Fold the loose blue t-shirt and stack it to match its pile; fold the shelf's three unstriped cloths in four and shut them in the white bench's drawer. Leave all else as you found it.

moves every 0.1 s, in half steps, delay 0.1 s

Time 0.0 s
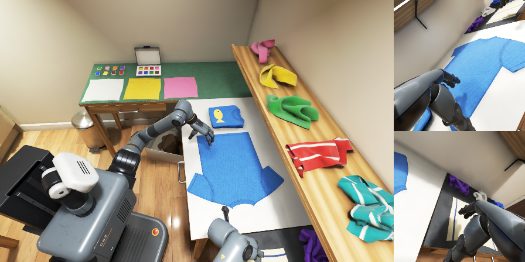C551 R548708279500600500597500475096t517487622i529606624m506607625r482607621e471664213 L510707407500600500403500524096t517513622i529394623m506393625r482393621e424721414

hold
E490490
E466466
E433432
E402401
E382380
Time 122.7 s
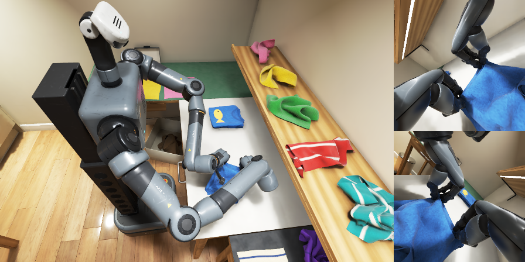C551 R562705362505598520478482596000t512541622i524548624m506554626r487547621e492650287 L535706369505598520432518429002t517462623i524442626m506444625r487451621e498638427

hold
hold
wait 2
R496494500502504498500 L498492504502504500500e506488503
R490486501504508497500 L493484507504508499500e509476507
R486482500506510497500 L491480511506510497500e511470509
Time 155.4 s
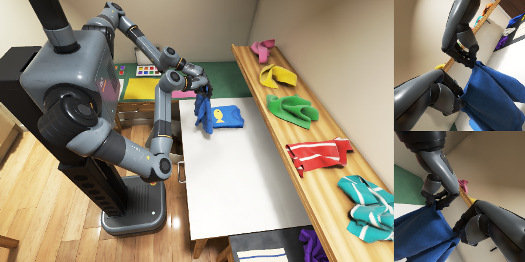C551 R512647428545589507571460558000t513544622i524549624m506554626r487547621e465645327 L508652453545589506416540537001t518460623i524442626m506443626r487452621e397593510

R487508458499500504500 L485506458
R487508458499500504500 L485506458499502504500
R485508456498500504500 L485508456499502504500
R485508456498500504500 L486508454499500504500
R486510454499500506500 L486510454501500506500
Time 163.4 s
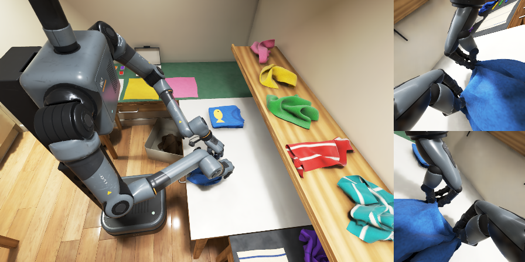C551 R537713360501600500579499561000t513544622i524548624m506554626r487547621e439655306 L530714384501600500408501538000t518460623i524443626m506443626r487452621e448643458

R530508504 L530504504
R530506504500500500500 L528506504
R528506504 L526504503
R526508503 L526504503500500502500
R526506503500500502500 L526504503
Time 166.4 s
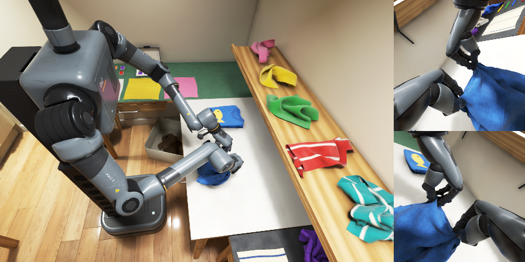C551 R542700362500600501579500561000t513544622i524548624m506554626r487547621e445653305 L536700386500600500407500538000t518460623i524443626m506443626r487452621e453637462

R474464501 L476466501
R472462500 L476464501
R472462498e480506495 L474464501
R472460500e482504496 L472462500
R469462502 L473464503500502502500
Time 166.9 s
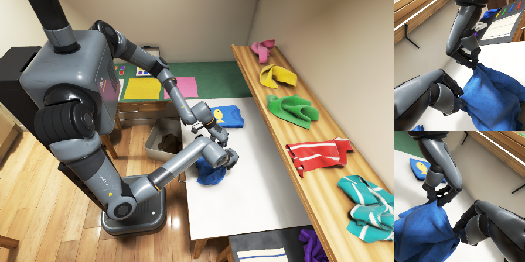C551 R535689362500600501579500561000t513544622i524548624m506554626r487547621e439654303 L529690386500600500407500538000t518460623i524443626m506443626r487452621e451635468

R471460502 L473462505499504504500
R471460502499498504500 L473460507499506508500
R471460504499496508500 L474458513498508512500
R470456510501494510500 L474456517496510514500
R472452515500490512500 L473454523496510514500
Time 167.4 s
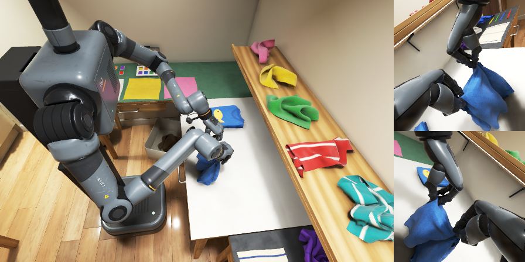C551 R526678363495600500577503563000t513544622i524548624m506554626r487547621e438654301 L521679389493600498410494544000t518460623i524443626m506443626r487452621e450631475

R471452521500490514500 L472454527498508514500
R470452526500490516500 L472454529498510514500
R470450528500490516500 L472456529496510514500
R472454529500490514500 L474460527496508514500
R484472518 L484476516499506510500e499476520
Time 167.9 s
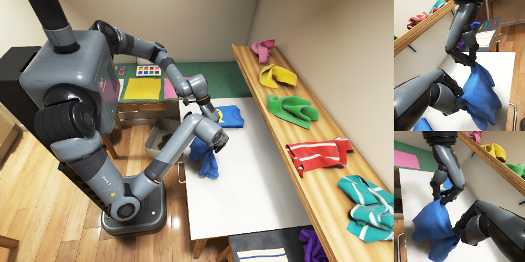C551 R518665370482598499570513570000t512544622i524548624m506555626r487547621e446652303 L513667396481598496416486552000t518460623i524443626m506443626r487452621e448624484

R495490505499498504500 L495492505
hold
hold
R486482512501494506500 L487486510499504506500
R473466525500490512500 L473472521497508510500
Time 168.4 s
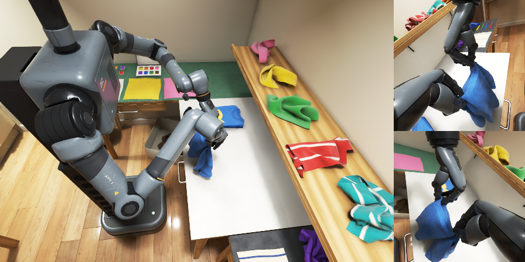C551 R516662371479598499568515572000t512544622i524548624m506555626r487547621e448651304 L511665397477597496418483554000t518460623i524443626m506443626r487452621e448621486

R468464528500490512500 L469472522496508512500
R467470524500490514500 L467478518496508514500
R466478514500490514500e518492502 L466486510498510514500
R469484506500490512500e516486484 L468492500499508510500
R466492500501494510500e508484471 L466496496499504506500
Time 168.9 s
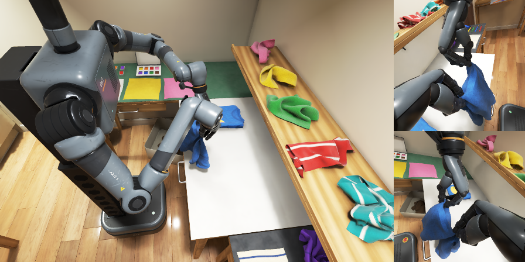C551 R506655376468595496558523578000t512544622i523547624m506555626r487547621e453649305 L502659401467594495424477561000t518460623i524443626m506443626r487452621e445617491

R462498497e497488463 L462500495
R460500495500498502500e483496472 L460500497
R458502495e476504483 L460502497
R458502497 L460504495
R460504495 L460506495
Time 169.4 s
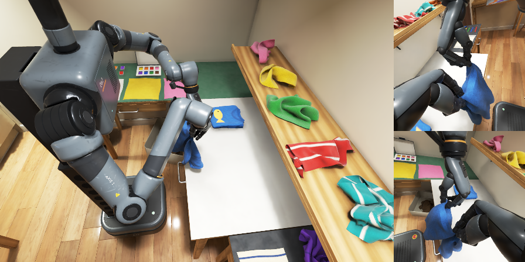C551 R495655375466594495556524579000t512544622i523547624m506555626r487547621e449649298 L491660399466594495425476561000t518460623i524443626m506443626r487452621e441618494

R461506493 L462506495
R460508495 L460506495
R458508495 L460508495500502502500
R460510495e463508491 L462510495
R464510495e449526524 L464512495
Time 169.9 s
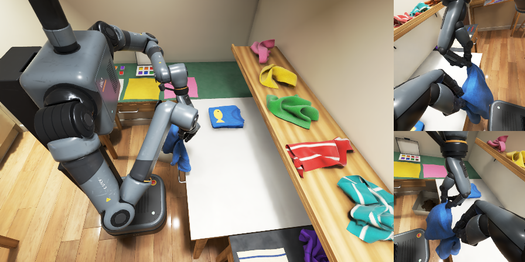C551 R484657373466594496557524579000t512544622i523547624m506555626r487547621e439651295 L480662398466594495425476562000t518460623i524443626m506443626r487452621e436620495

R468512498e420556593 L468512496
R468514498e397562642 L468512496e458562481
R466514498e399538642 L468512496500502500500e415634437
R466514498e418514606 L470514496e393650404
R478510497e452502556 L472512496e398616396
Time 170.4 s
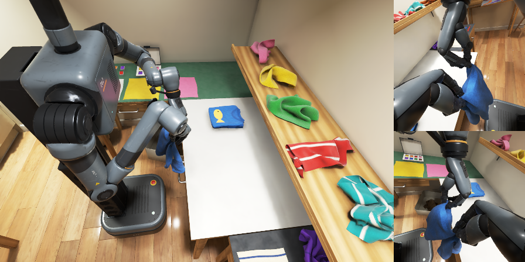C551 R475661373466594496557524579000t512544622i523547624m506555626r487547621e414661324 L472666397466594495425476562000t518460623i524443626m506443626r487452621e419642484

Re486500518 L482508496e434564429
R502502496 L495506495502500500500e474524470
hold
hold
hold
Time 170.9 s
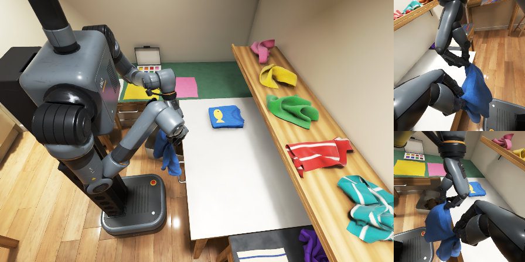C551 R475661372466594496556524579000t512544622i523547624m506555626r487547621e412661326 L470667396466594495425476562000t518460623i524443626m506443626r487452621e411651474

L498498500
R498500498
hold
hold
R500500500
